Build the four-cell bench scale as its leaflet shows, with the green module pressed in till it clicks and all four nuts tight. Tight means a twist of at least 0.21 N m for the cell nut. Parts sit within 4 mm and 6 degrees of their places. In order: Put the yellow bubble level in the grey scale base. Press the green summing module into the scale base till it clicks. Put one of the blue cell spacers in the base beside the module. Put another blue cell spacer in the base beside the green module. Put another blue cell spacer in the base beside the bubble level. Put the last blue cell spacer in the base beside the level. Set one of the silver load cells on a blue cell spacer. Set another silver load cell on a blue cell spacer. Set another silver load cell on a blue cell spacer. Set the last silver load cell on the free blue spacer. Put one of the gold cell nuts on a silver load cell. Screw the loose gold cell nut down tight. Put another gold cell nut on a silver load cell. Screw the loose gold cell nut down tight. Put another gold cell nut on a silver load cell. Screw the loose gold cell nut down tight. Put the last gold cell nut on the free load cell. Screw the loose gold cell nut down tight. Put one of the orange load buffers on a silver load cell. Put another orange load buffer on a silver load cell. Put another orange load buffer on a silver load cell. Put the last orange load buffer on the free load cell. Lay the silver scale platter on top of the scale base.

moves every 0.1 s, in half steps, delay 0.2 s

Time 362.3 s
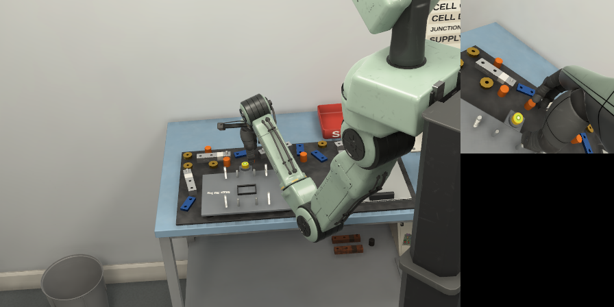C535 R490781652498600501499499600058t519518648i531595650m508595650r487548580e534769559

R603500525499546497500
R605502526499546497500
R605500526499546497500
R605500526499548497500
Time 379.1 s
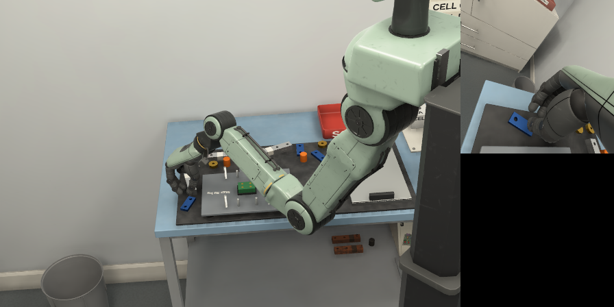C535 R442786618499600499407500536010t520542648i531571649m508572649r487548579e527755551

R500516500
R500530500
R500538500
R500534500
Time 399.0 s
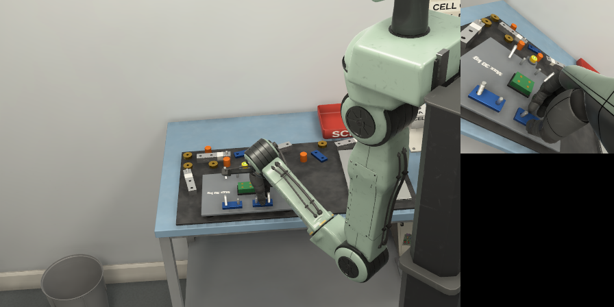C535 R498787607502600500507500600014t520539649i531573650m508573650r487549580e554766521

R529442536497516501500
R542458556498524499500
R553478570500532500500
R561490578500536500500
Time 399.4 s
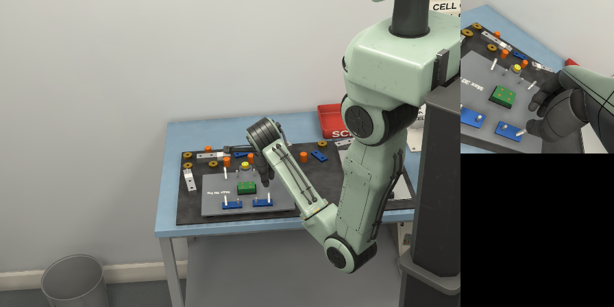C535 R503774613501600500517500599014t520539649i531573650m508573650r487549580e549765528

R563496581501538498500
R565500582501538498500
R565500582501536498500
R564500584503536499500
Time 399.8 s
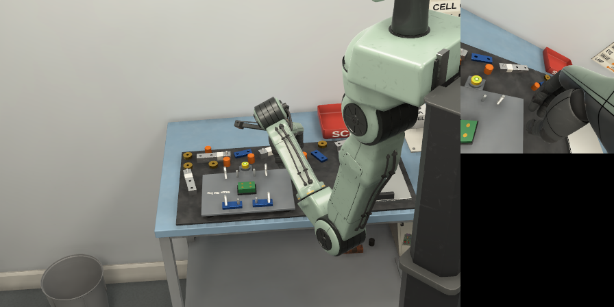C535 R516772630500600499543501590014t520539649i531573650m508573650r487549580e544763539

R562500583503538499500
R563500581503538499500
R565500582503538499500
R560510575503534499500
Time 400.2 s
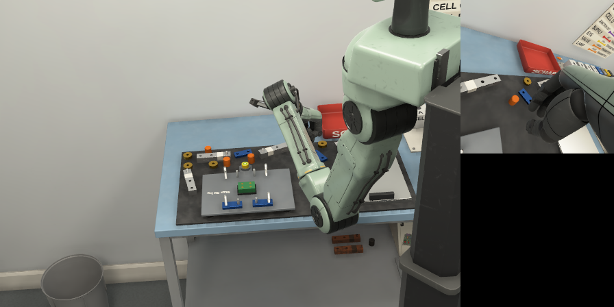C535 R531772648500600499567501574014t520539649i531573650m508573650r487549580e542758553

R550522563503530499500
R535538548503522499500
R521556530503514499500
R511556514
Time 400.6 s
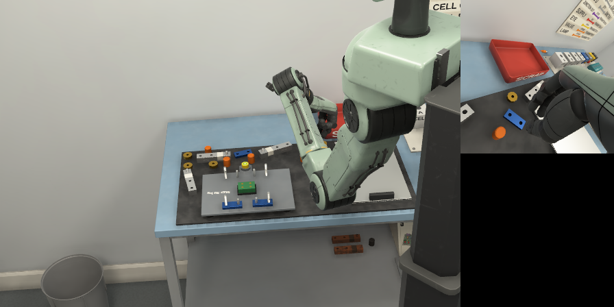C535 R543775664499600499583501556014t520539649i531573650m508573650r487549580e543752567

R503542504
R498524499
R498510499
hold
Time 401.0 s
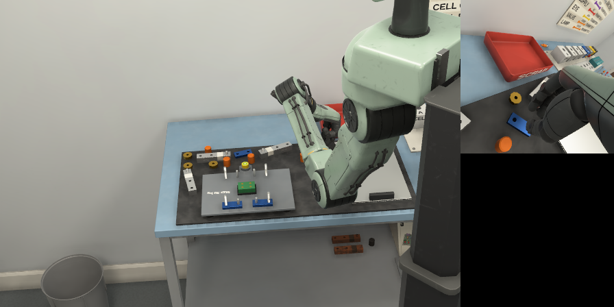C535 R545785667500600500585501552014t520539649i531573650m508573650r487549580e544751568

hold
R500508500500502500500
R500518500
R498530499
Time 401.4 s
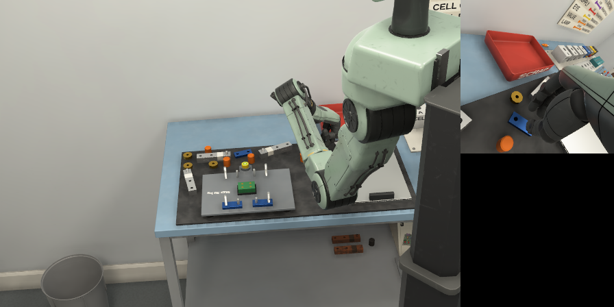C535 R545786667500600500585500552014t520539649i531573650m508573650r487549580e544752567

R498540499
R500534500
R500522500
R500510500
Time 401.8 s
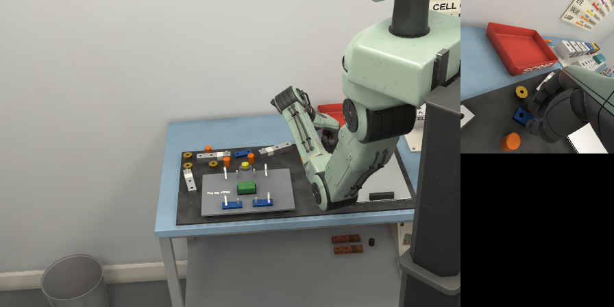C535 R545793667500600500586500552014t520539649i531573650m508573650r487549580e544752566

hold
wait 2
Rt500502500i500495499m500497500
Rt500504500i500494499m500495500
Ri500499500m500495500
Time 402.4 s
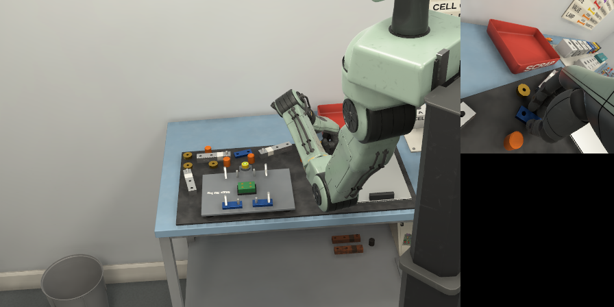C535 R545795667500600500586500552014t520539648i531573650m508573650r487549580e544752566

Rt500505500m500501500
Rt500506500
Rt500506500
Rt500507500
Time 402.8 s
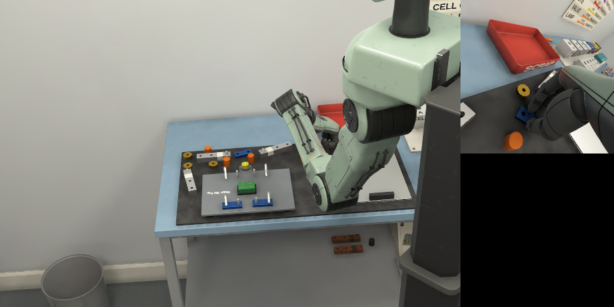C535 R545794667500600500586500552011t520541649i531570650m509571650r487549580e544752566

R503504499t500508499
R503502499t500506498i500497499m500497499
R502502501t501510496i499494498m499494498r500500498
R502498501t501510497i499494499m499494498r500500496
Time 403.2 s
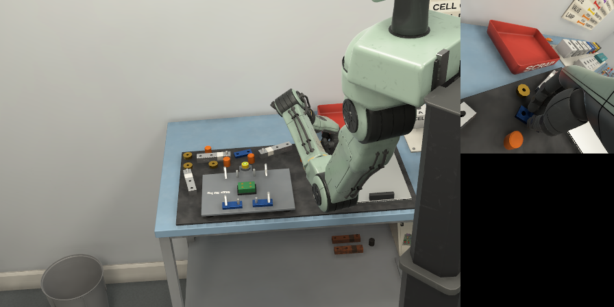C535 R545794667499600500586500552006t519546650i531571650m508572650r487549580e544752566

R502490501t501511497m499494498
R500480500t502512497i499496499m500493498r500500496
R491462496500494500500t502512496i499495498m500492497r500500497
R477440487500486500500t502513495r500500497
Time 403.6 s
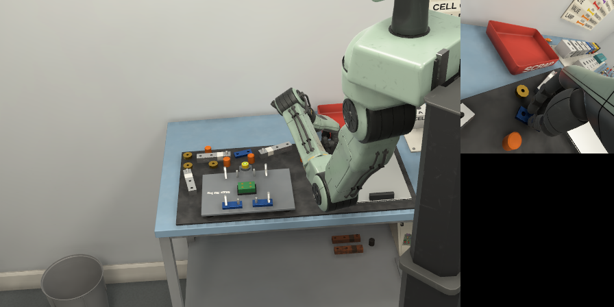C535 R545793667500600500586500551003t519547649i530567650m508572651r487549576e544752566

R458430476501476498500t502514495m499491496r500501497
R437430465501462498500
R420444458501452498500i500498499m499489495r500501497
R410466451503446499500
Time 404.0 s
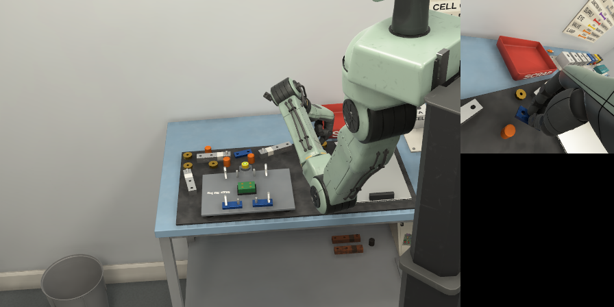C535 R538780663500600501577499563000t519549648i530563648m508573652r487549572e543753564

R405486448503444499500r500501497
R405496448503444499500
R409500450502444501500
R412502452501446503500
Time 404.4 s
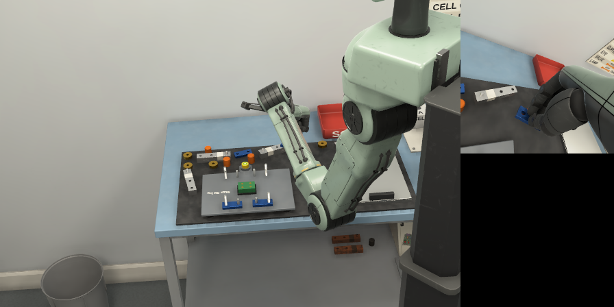C535 R519773653501600503546496589000t519549648i530562648m508573652r487550569e541757555

R424504459501454503500
R442510468501466503500
R463516480501478503500
R482522491501488503500
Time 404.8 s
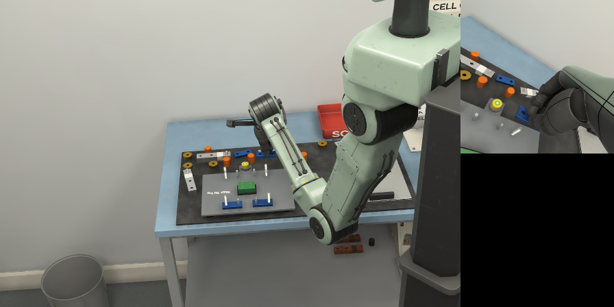C535 R501773643500600505511495599000t519549648i530562648m508573652r487551568e541760546

R495520497
hold
hold
hold
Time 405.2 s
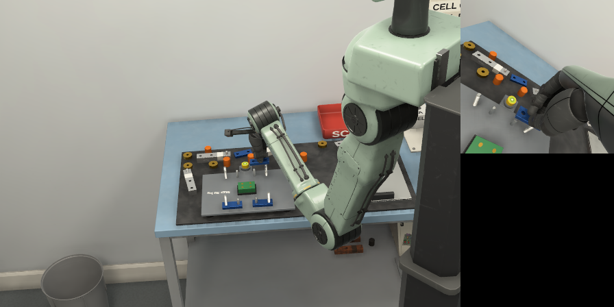C535 R497777641499600506503494600000t519549648i530562648m508573652r487551568e542761543

R501502498500498504500
R503502495503494508500
R504502495505492509500
R504504495503494508500
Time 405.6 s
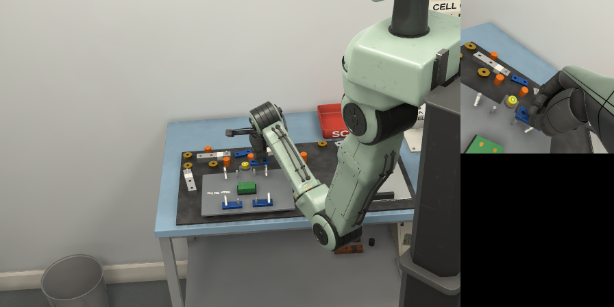C535 R497778641496600506502494600000t519549648i530562648m508573652r487551568e543762542

R502506496501498507500
R498508499
R500510500500500500500
R500508500
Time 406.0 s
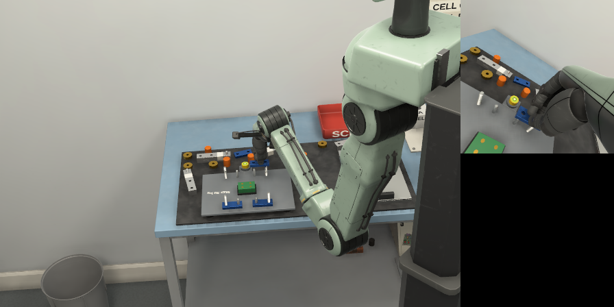C535 R498778640490599508499492600000t519549648i530562648m508573652r487551568e546763539

R500504500
hold
hold
R500506500501502498500
R500512500501504498500
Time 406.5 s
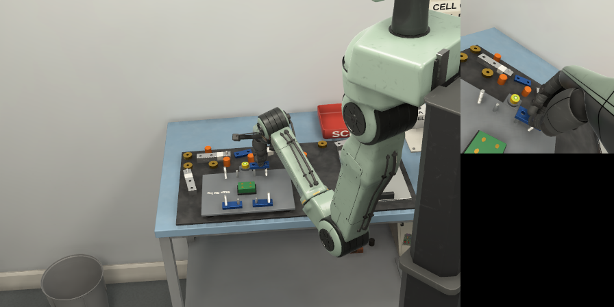C535 R498780640491599508499492600000t519549648i530562648m508573652r487551568e546763538

R500516500
R500520500
R500520500
R500518500
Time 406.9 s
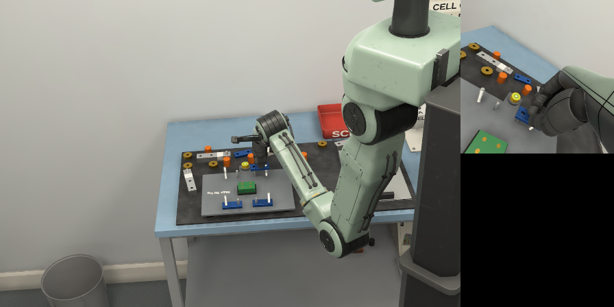C535 R498782640492599508501492600000t519549648i530562648m508573652r487551568e546763538

R501518498
R501518498
R500516500
R500512500
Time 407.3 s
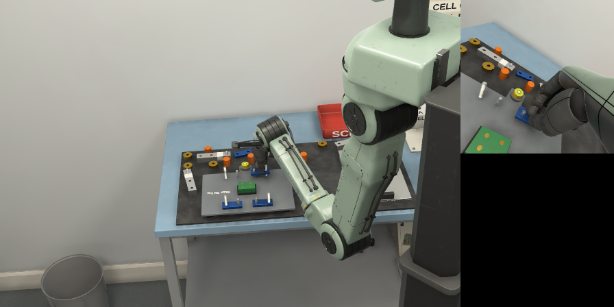C535 R498787640491599508501492600000t519549648i530562648m508573652r487551568e547764536

R500506500
R500504500
hold
hold
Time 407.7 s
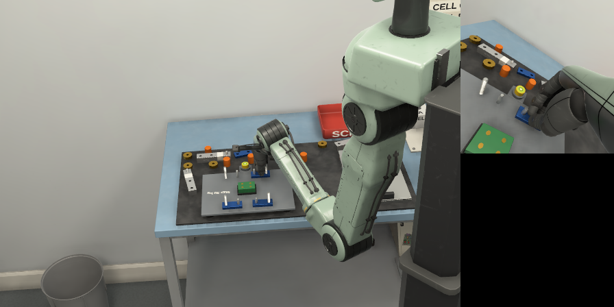C535 R498789640491599508501492600000t519549648i530562648m508573651r487551568e547764535

Rt502511496i500500501m500490496r500501500
Rt501503498i500504501m500494497r500499505
Rt500494500i501509502m500498498r500498510
Rt500491500i501509501m500500498r500499508
Rt500491501r500499507
Rt500491501
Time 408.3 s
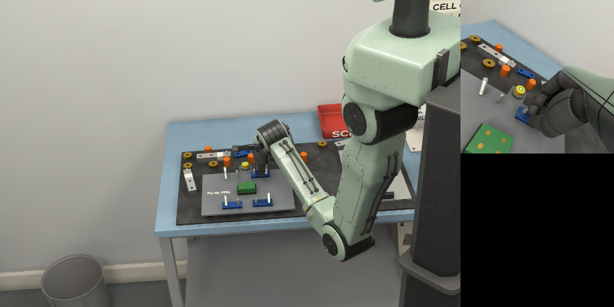C535 R498789640491599508501492600003t519547648i530566649m508573651r487549573e547764535

Rt500494501
Rt500499500m499500500
Rt500502500m499499500
hold
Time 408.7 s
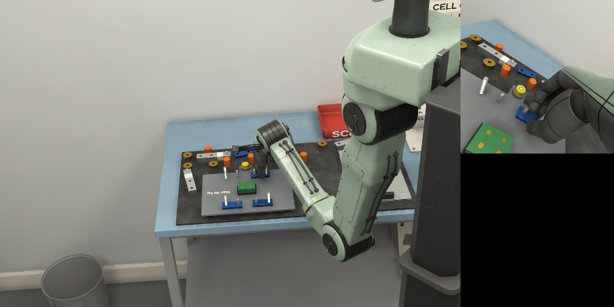C535 R498789640491599508501492600016t519537649i531572650m509574650r487548580e548764535

R500494500
R499484502
R494464513498498499500
R489442528498494499500
R480434552497488496500
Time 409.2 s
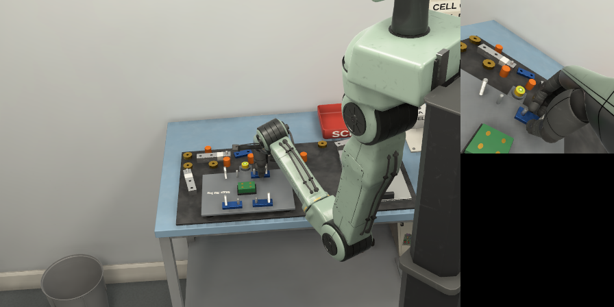C535 R498788640491599508501492600014t519539649i531572650m508573650r487548580e547764536

R473446576494484493500m501500500
R465462592494480493500
R463482597494478493500
R464500594496480494500
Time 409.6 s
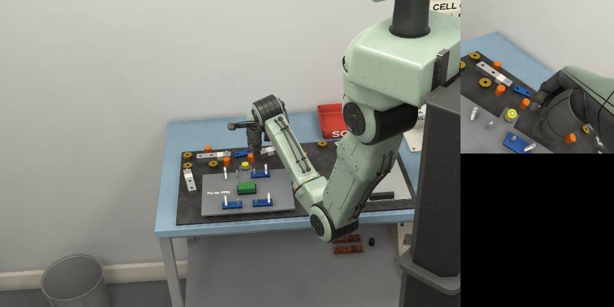C535 R494775651494600505492495600014t519539649i531572650m508573650r487548580e540759551

R469514585498482495500
R474532565500486496500
R483550541501492498500
R492554521502496501500
